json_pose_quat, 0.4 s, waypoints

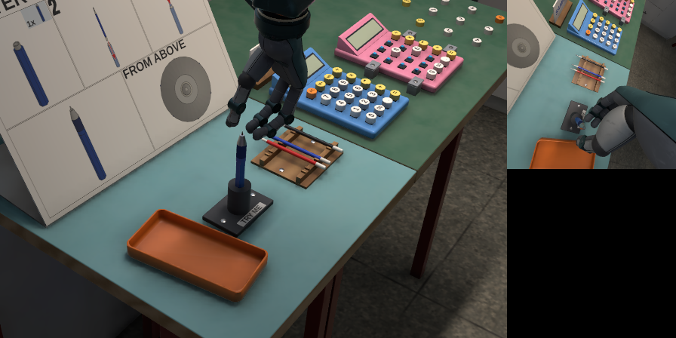R 552 101 154, 20 57 -80, -27 -75 -60, 26, tips 15 27 124, 21 67 125, 4 67 125. Camera 70 752 735, 45 -63 -63, -79 -61 5
{"arm": {"position": [0.552, 0.101, 0.154], "rotation": [0.312, -0.934, 0.164, -0.053], "gripper": 0.026, "thumb": [0.015, 0.027, 0.124], "index": [0.021, 0.067, 0.125], "middle": [0.004, 0.067, 0.125]}}

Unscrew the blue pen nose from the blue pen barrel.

{"arm": {"position": [0.552, 0.102, 0.149], "rotation": [0.317, -0.948, 0.014, -0.006], "thumb": [0.015, 0.026, 0.124], "middle": [0.004, 0.068, 0.126]}}
